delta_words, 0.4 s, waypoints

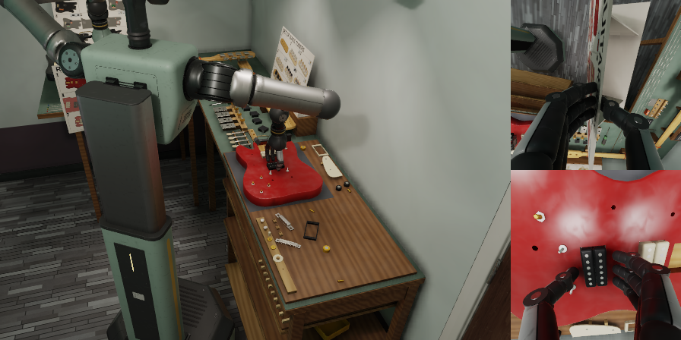R 108 1047 1507, 0 100 3, -27 -3 96, 50, tips 0 -35 145, 23 33 146, 0 33 147, -23 33 147. L -601 721 1747, -3 100 7, -44 -8 90, 0, tips 0 9 144, 23 -6 146, 0 -6 146, -23 -6 146. Base. Camera 1122, 1 59 81, 100 -2 0

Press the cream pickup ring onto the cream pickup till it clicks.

R up 43 close 1t500500500i500499500m500500500r500500500 L up 1 tipaway 0t500479488i500516491m500513494r500514493 B500500500
